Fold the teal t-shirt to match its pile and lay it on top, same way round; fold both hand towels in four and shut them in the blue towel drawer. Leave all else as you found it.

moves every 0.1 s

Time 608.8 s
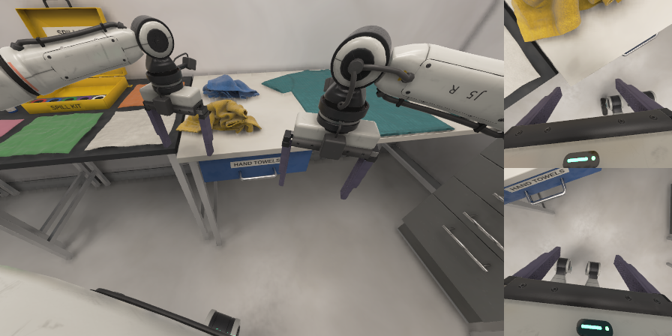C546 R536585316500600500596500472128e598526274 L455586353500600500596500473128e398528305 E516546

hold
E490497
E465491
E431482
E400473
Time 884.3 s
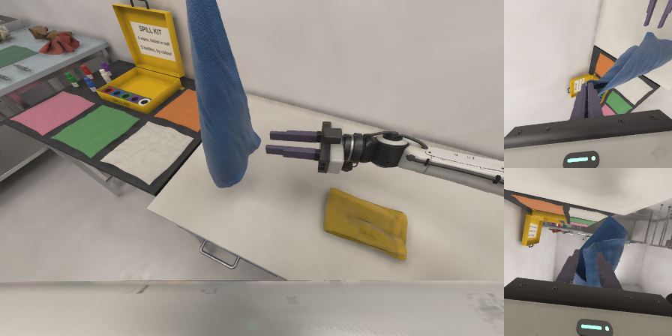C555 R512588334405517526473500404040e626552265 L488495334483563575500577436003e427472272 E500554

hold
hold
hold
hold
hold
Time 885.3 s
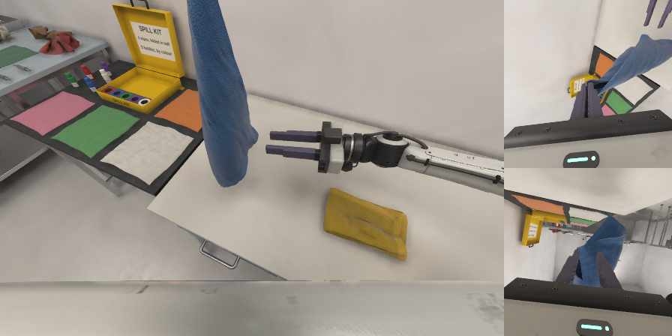C555 R512588334405517526473500404040e626552265 L488495334483563575500577436003e427472272 E500554

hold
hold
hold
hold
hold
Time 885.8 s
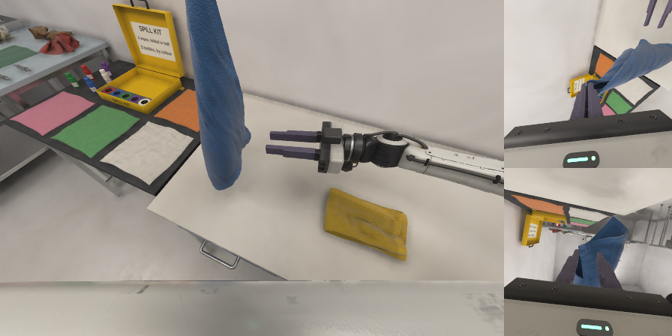C555 R512588334405517526473500404040e626552265 L488495334483563575500577436003e427472272 E500554

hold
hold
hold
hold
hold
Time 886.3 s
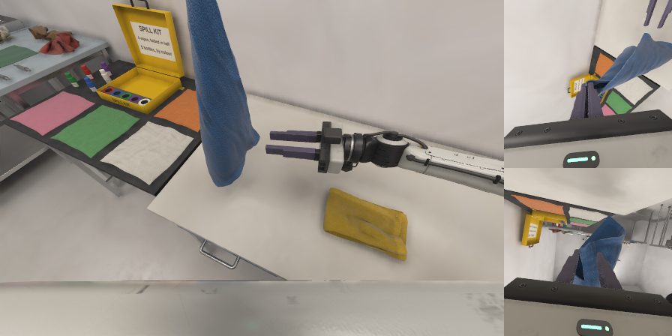C555 R512588334405517526473500404040e626552265 L488495334483563575500577436003e427472272 E500554

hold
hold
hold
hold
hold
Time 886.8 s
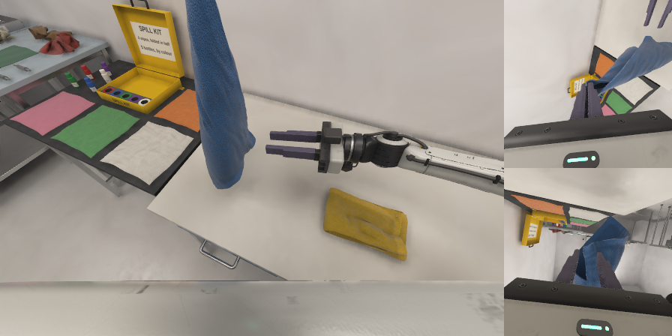C555 R512588334405517526473500404040e626552265 L488495334483563575500577436003e427472272 E500554

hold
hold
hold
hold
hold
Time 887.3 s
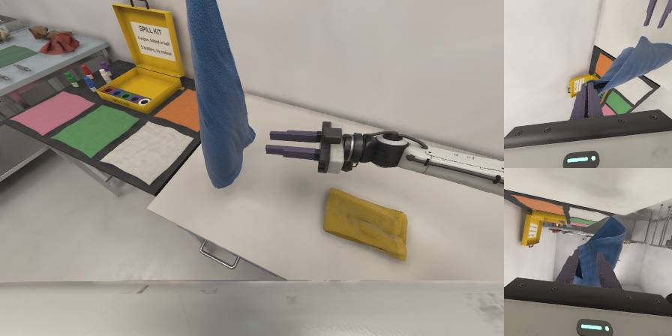C555 R512588334405517526473500404040e626552265 L488495334483563575500577436003e427472272 E500554

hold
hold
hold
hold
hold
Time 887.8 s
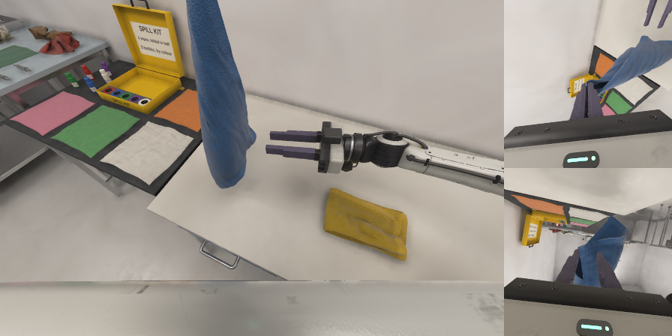C555 R512588334405517526473500404040e626552265 L488495334483563575500577436003e427472272 E500554

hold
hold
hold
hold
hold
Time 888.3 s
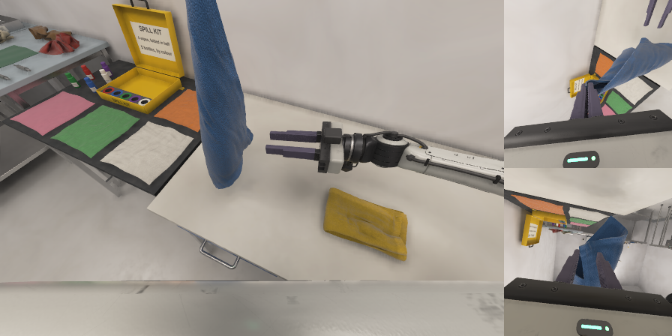C555 R512588334405517526473500404040e626552265 L488495334483563575500577436003e427472272 E500554

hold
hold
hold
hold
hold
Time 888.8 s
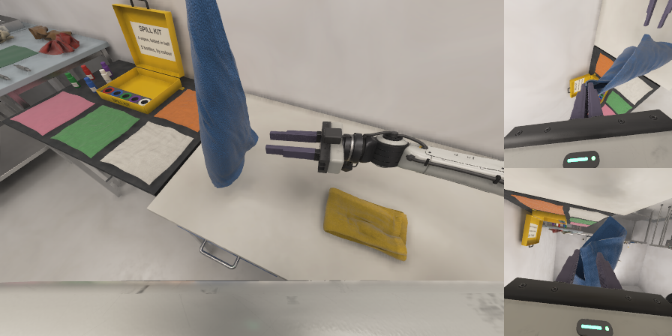C555 R512588334405517526473500404040e626552265 L488495334483563575500577436003e427472272 E500554

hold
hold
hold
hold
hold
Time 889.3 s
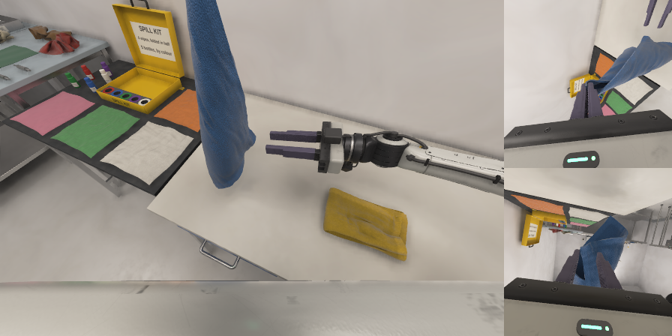C555 R512588334405517526473500404040e626552265 L488495334483563575500577436003e427472272 E500554

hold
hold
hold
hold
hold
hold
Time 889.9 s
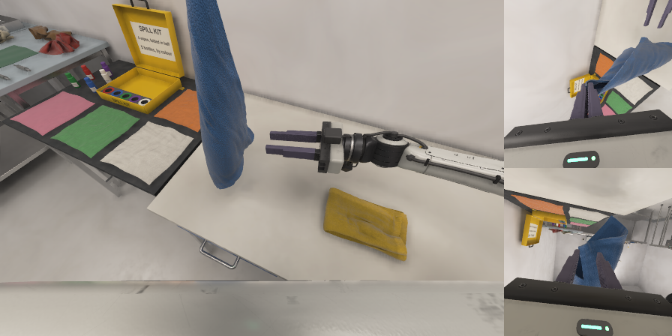C555 R512588334405517526473500404040e626552265 L488495334483563575500577436003e427472272 E500554

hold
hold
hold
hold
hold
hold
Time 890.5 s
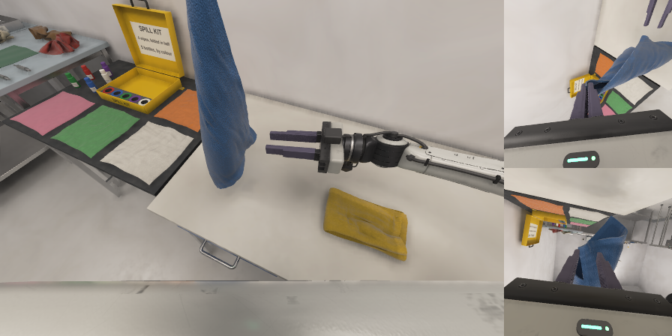C555 R512588334405517526473500404040e626552265 L488495334483563575500577436003e427472272 E500554

R501500498 L500500502500505500500
R502500495 L501500503500510500500
R502500494 L500500503500512500500
R503500494501499501500 L501499503500512500500
R504500494 L501500504500511500500
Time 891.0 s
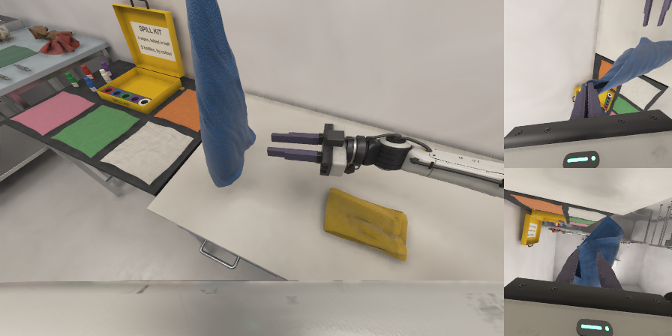C555 R513588332405516526474501404040e628553264 L488495335495564577490576436003e420475273 E500554

R504501494500500501500 L501500504500511500500
R503500494 L501500503500512500500
R502500494 L501500502500512500500
R502500494500500501500 L501499502501512500500
R503500495 L501500503500512500500
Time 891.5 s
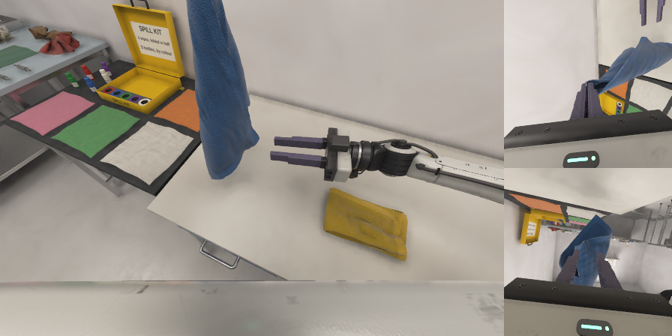C555 R515588329405515526474500404040e629553260 L488495337512563576476577440003e411480275 E500554

R504500495 L501500503500511500500e486509500
R503500494500500501500 L500500503500511500500
R503500493 L500499502500512500500
R503500494 L501499502500512500500
R503500495501499501500 L501500502500511500500
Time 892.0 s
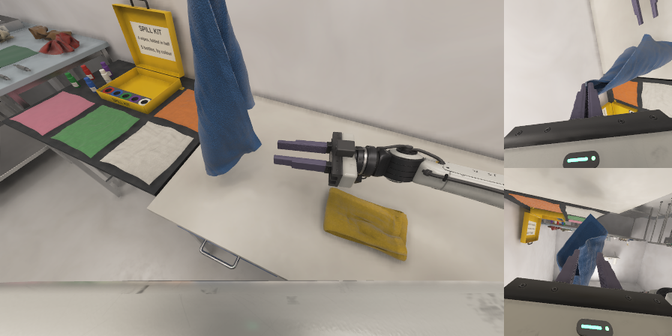C555 R517588325405514526473500404040e631553257 L489495338529563572464577447003e404486276 E500554

R503500494 L501500502500511500500
R503500494500500501500 L501500502501512500500
R503500494 L500500502501512500500
R503500494 L500500501500512500500
R503499494500500501500 L500500502500511500500
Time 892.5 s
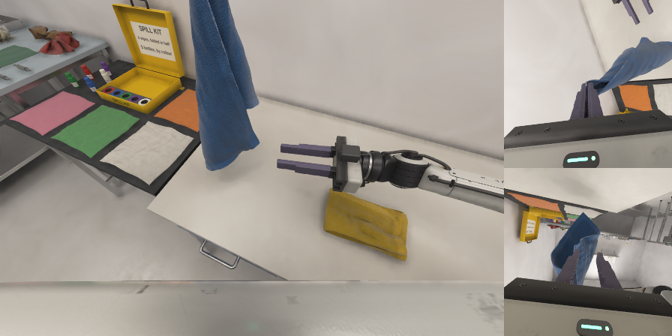C555 R519588322404513526474500404040e632552254 L489495339544563564453577456003e399493278 E500554

R503500494 L501500502500511500500
R503500494 L500500501500512500500
R503500494 L500500501500512500500e496507502
R503500494500499501500 L500500501500511500500
R503500494 L500500501501511500500
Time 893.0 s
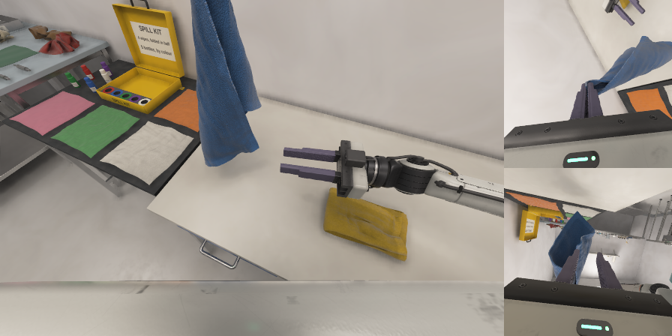C555 R520588319404511526474500403040e633552251 L489495340556563553445577467003e396497279 E500554

R503501495501500501500 L500500502501511500500
R503500495 L500500501500512500500
R503500494500500501500 L500500500500512500500
R503500494 L500500501500511500500
R503500494 L500500501500511501500
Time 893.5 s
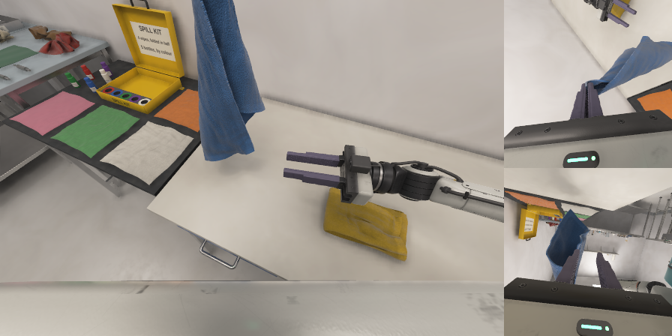C555 R522588316404510526474500403040e634551248 L489495341567563540439577480003e397502282 E500554

R503500494500500501500 L500499501500512501500
R503500494 L500500501500511500500
hold
L499500499501502500500
hold
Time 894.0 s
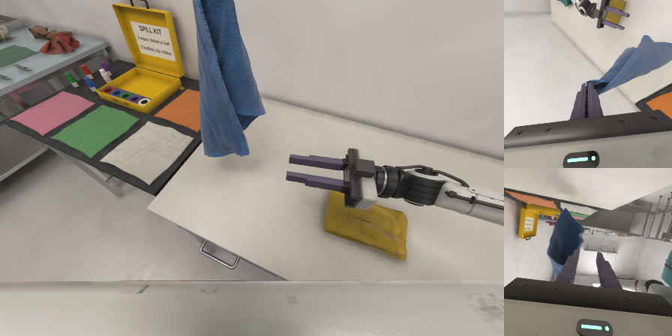C555 R523588314404509526474500403040e635551246 L489495341571563530437577489003e399504285 E500554

L500500500
hold
hold
hold
hold
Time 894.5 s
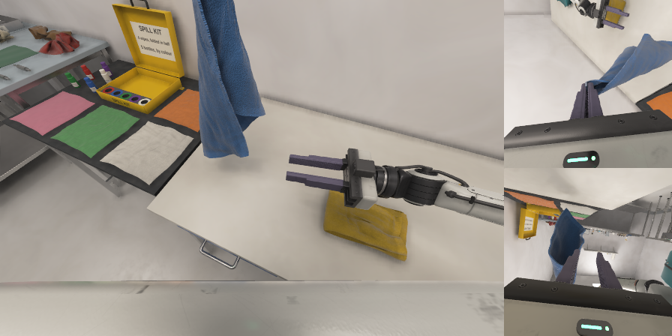C555 R523588314404509526474500403040e635551247 L489495341571563530437577489003e399504285 E500554

hold
hold
hold
hold
hold
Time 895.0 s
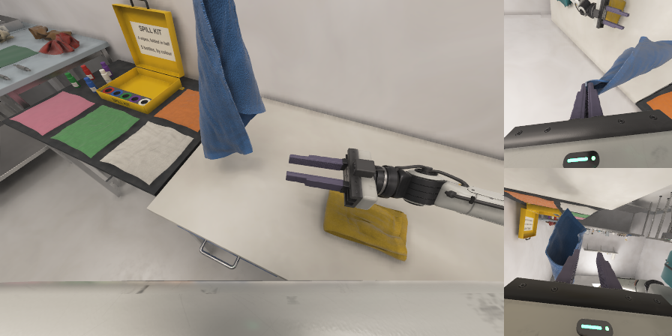C555 R523588314404509526474500403040e635551247 L489495341571563530437577489003e399504285 E500554

hold
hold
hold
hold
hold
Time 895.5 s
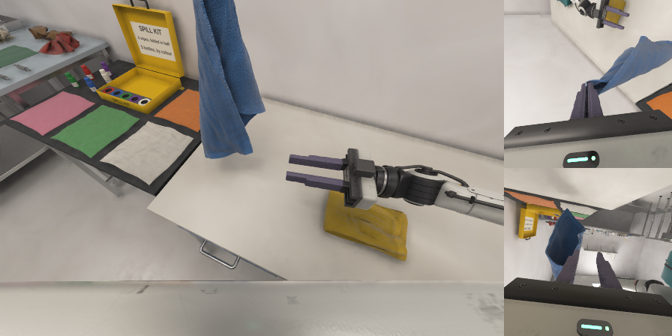C555 R523588314404509526474500403040e635551247 L489495341571563530437577489003e399504285 E500554

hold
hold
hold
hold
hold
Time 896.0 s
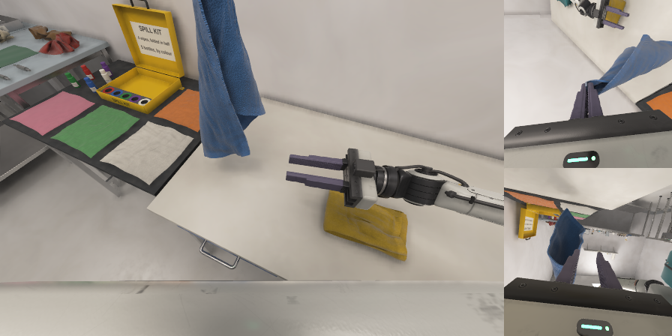C555 R523588314404509526474500403040e635551247 L489495341571563530437577489003e399504285 E500554

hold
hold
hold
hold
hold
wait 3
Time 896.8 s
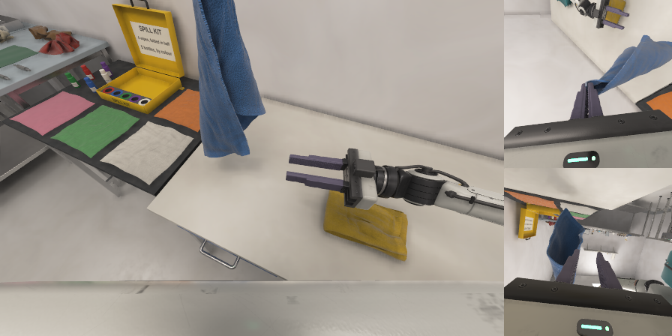C555 R523588314404509526474500403040e635551247 L489495341571563530437577489003e399504285 E500554

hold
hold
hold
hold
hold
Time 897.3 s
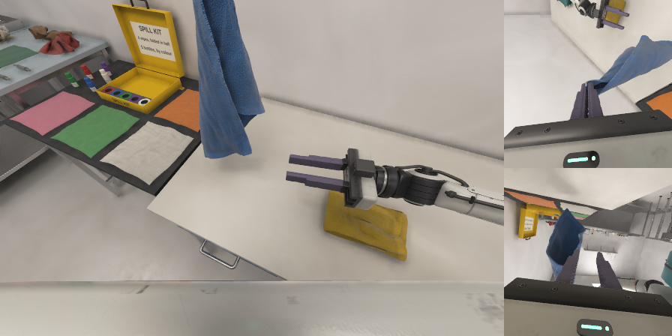C555 R523588314404509526474500403040e635551247 L489495341571563530437577489003e399504285 E500554

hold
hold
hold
R493500507501501502500
R485501515501502503500
R482501518501502504500e490515518
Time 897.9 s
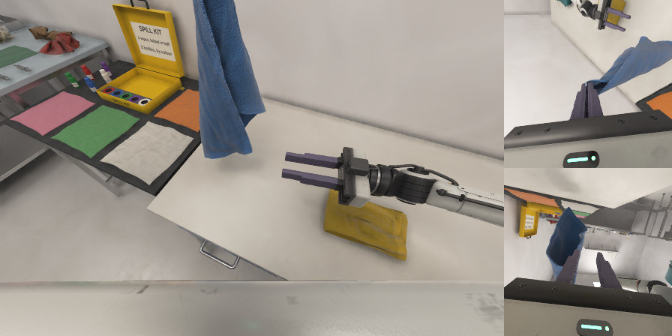C555 R520588317404506527473500404040e633554250 L489495341571563530437577489003e399504285 E500554

R482500517501502504500
R482500516501503503500
R482500515501503503500
R481500513
R480500512
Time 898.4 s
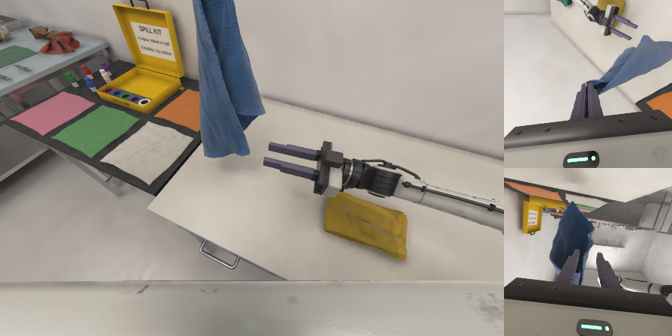C555 R510588325405500531469500405040e627563258 L489495341571563530437577489003e399504285 E500554

R478499509
R477500507
R476500506
R477500505
R486500502
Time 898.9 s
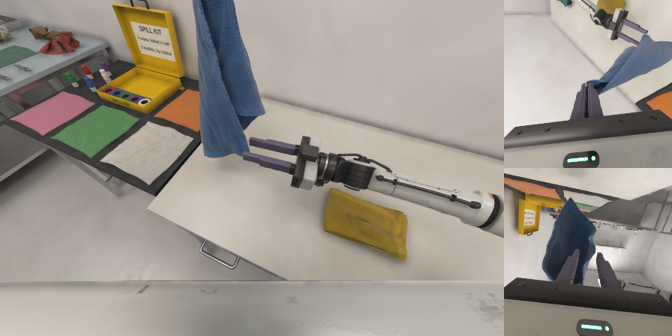C555 R497588329405500531469500405040e620568266 L489495341571563530437577489003e399504285 E500554

hold
hold
hold
R500500500
hold
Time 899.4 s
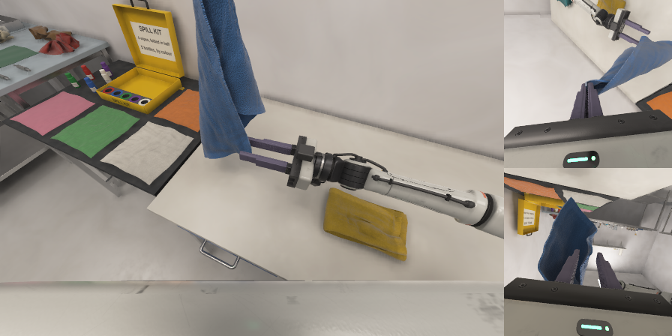C555 R496588329405500531469500405040e619569266 L489495341571563530437577489003e399504285 E500554

hold
R500500500500500500460
hold
hold
hold
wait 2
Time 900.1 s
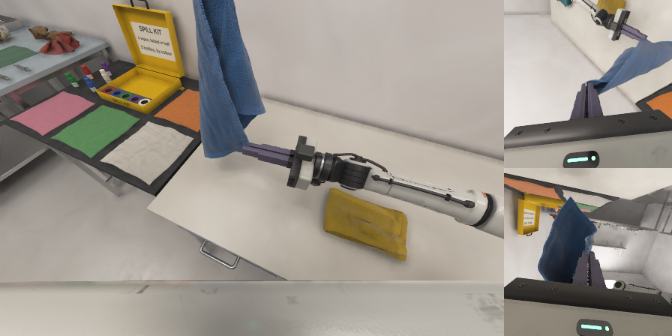C555 R496588329405500531469500405003e619569266 L489495341571563530437577489003e399504285 E500554

hold
hold
hold
hold
hold
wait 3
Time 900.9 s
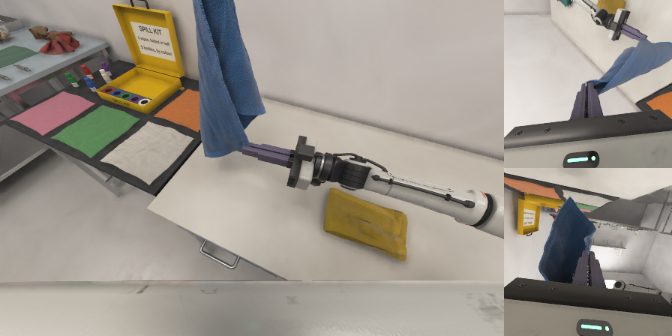C555 R496588329405500531469500405003e619569266 L489495341571563530437577489003e399504285 E500554

hold
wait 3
R514497498501498496500 L498500499496493499500
R528494496501497491500 L495501498493487498500
R533491495501496489500 L494502497492484498500e493492490
R531490495501496489500e519453495 L494503498492484499500
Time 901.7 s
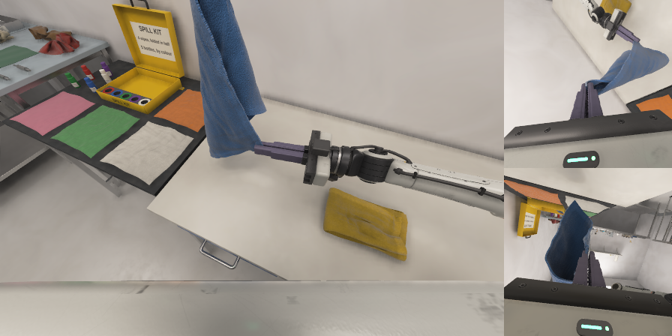C555 R505586328404510528473504404003e626557264 L487496340568564536441576473003e396502283 E500554

R530489496501496489500 L493504498492484499500
R529489496501496489500 L492506497492483498500
R527489496501495489500 L492507496492483498500
R526487496501495489500 L492507496491484499500
R525486498501496489500 L492508496491484499500
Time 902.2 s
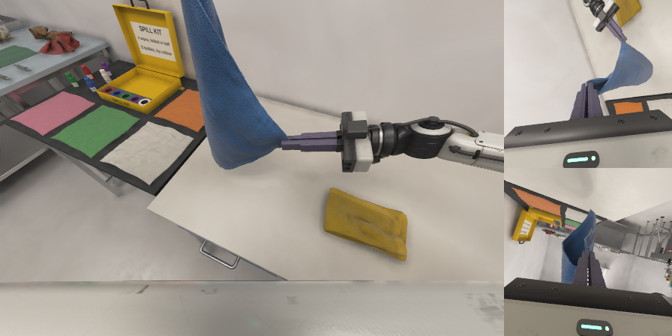C555 R521580326407529521482511402003e632537259 L483499339557569545456572446003e394499279 E500554

R523485498501496489500 L492509496492484498500
R521484498501496489500 L491510496492484498500
R519484499501496489500 L491510495491484498500e498493493
R517484500501496489500 L491510495491484498500e499492493
R516483501501496489500 L491510494492484499500
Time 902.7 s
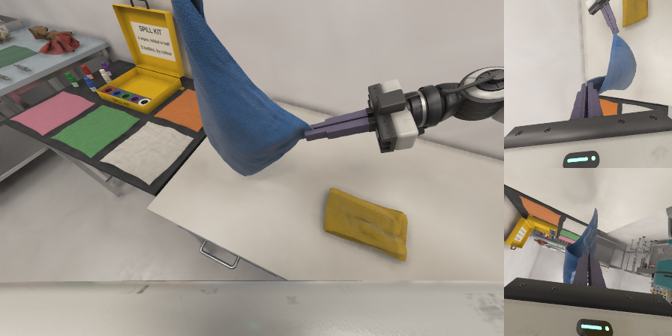C555 R532571325413547515491516402003e634528254 L478504336545575549479562425003e393496275 E500554

R514482502501496489500 L490512494492483499500
R512482503501496489500 L490513495492484499500
R510482504501498487500 L490513495491488499500
R509481506501501485500e493477507 L490515494491493500500
R508480506502502484500e491474508 L488518494491496502500
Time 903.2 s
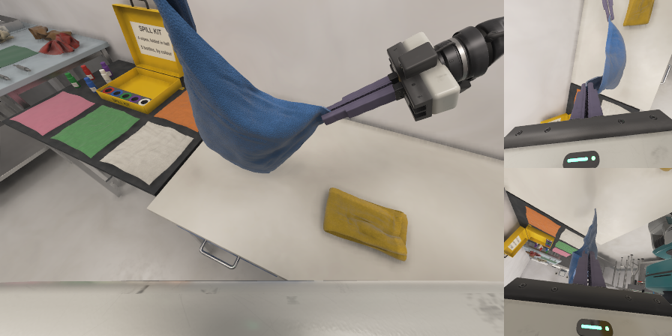C555 R539561327426566513499518402003e632519256 L473511333534582547499550413003e392495274 E500554

R509478506503503483500e490473507 L486522495492498502500
R510476506503504482500 L484525497492499502500
R509475506502504482500 L482527499491500502500
R508474505502504482500 L481529500491499503500
R508473505503504483500 L481531500491499503500e492511498
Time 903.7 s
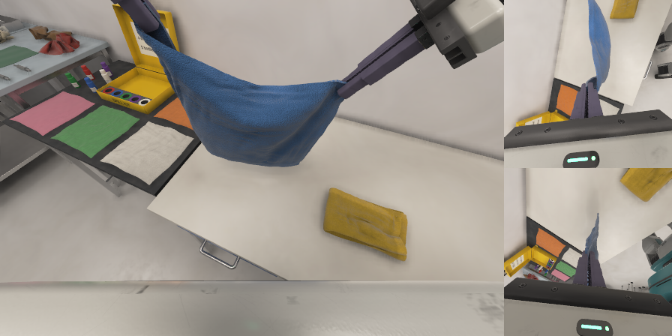C555 R544548330453586521499523403003e625504261 L464526332529589534500536407003e389501274 E500554

R508471504503504483500 L481532499492499502500e491512497
R507472502502503483500 L481529499492499502500e491513498
R504483501501502489500 L487519500e495508499
R501495501
hold
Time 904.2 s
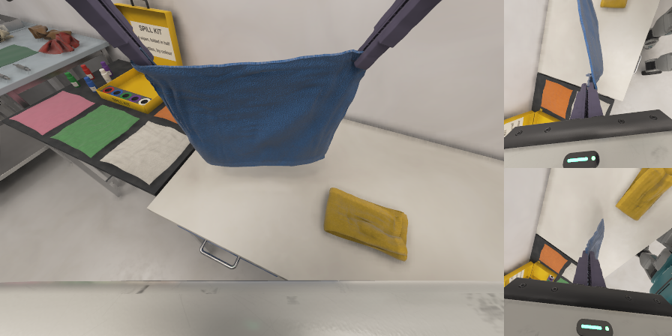C555 R547537331475593525499526403003e616492263 L457537332526593525500526403003e385506273 E500554

hold
hold
hold
hold
hold
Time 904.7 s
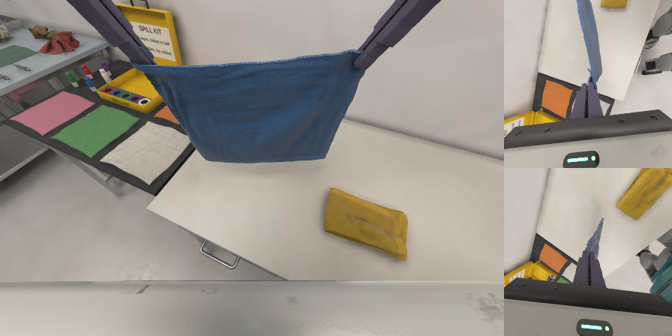C555 R547537331474593525499526403003e616492263 L457537332526593525500526403003e385505273 E500554

hold
hold
hold
hold
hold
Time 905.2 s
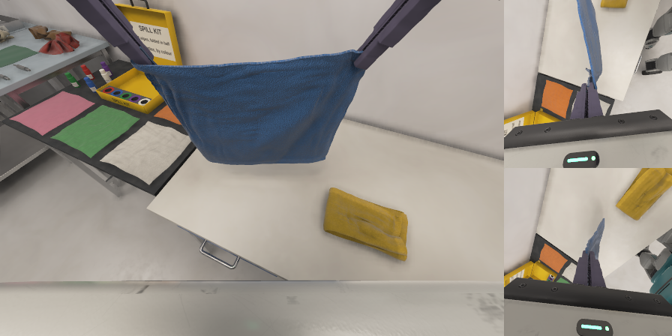C555 R547537331474593525499526403003e616492263 L457537332526593525500526403003e385505273 E500554

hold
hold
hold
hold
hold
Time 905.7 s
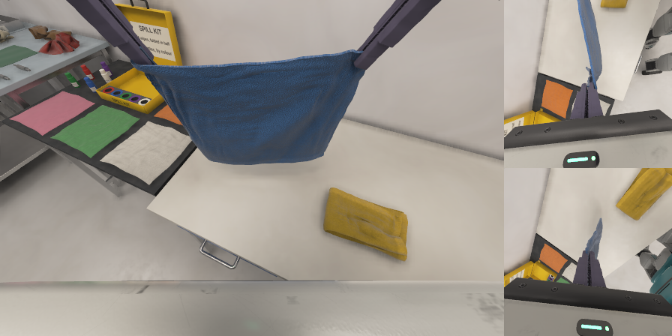C555 R547537331474593525499526403003e616492263 L457537332526593525500526403003e385505273 E500554

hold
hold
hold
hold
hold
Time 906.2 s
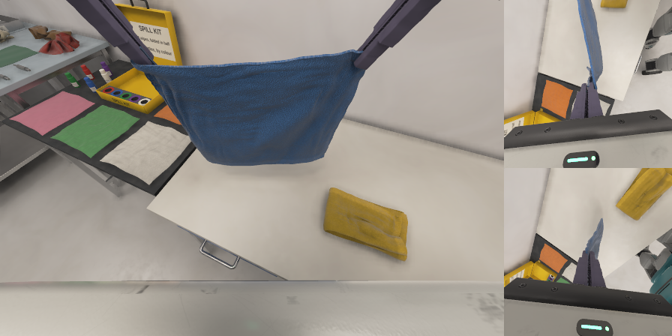C555 R547537331474593525499526403003e616492263 L457537332526593525500526403003e385505273 E500554

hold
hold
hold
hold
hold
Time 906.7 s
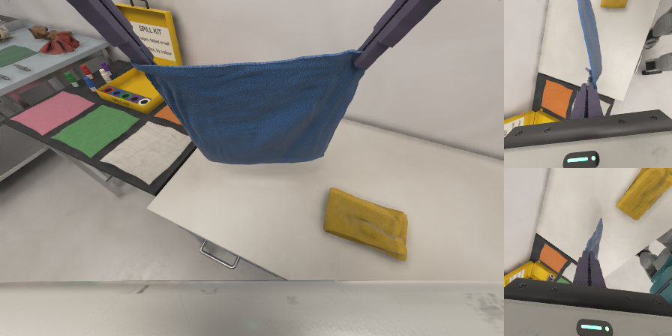C555 R547537331474593525499526403003e616492263 L457537332526593525500526403003e385505273 E500554

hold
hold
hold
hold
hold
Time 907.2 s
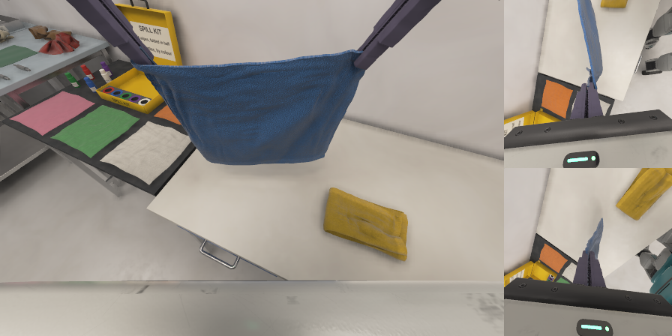C555 R547537331474593525499526403003e616492263 L457537332526593525500526403003e385505273 E500554

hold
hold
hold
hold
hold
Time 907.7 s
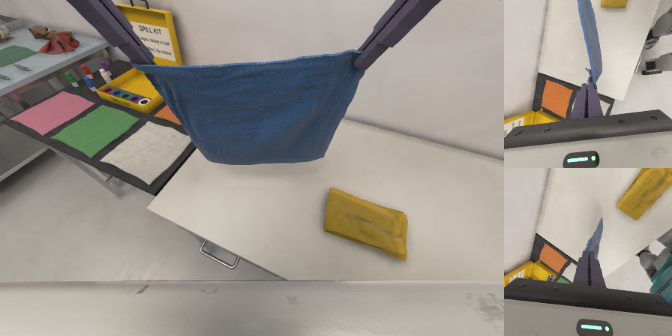C555 R547537331474593525499526403003e616492263 L457537332526593525500526403003e385505273 E500554

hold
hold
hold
R499500500 L499500499 B500500499
R498500501501499500500 L498500499 B500500497
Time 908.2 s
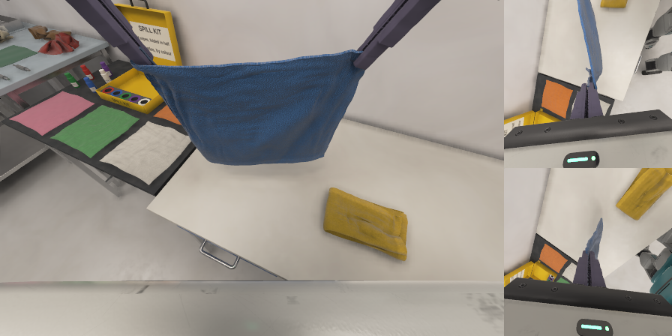C555 R547537331474593525499526403003e616492263 L457537331526593525500526403003e385506273 E500554

R498500501 L498500499 B500500494
R498500501 L497500499499499500500 B500500492
R496500502500499500500 L496500498 B500500490
R494500503500498500500 L494500498500498500500 B500500489
R492500503500498500500 L492500497500498500500 B500500487
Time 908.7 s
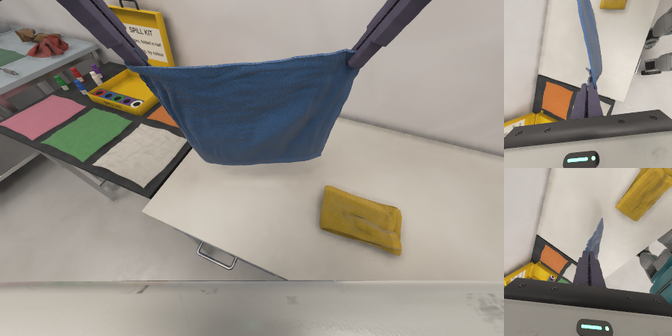C555 R544537332474593525502526403003e615492265 L454537331526593526502526403003e384506271 E500554

R491499503500498500500 L491499496500498500500 B500500485
R490499503500498500500e492494504 L490500495500497500500 B500500483
R489500504501497500500 L489500495500497501500 B500500482
R487500504501497500500 L487500494499497501500 B500500481
R486500505500497500500 L486500493499497500500 B500500480
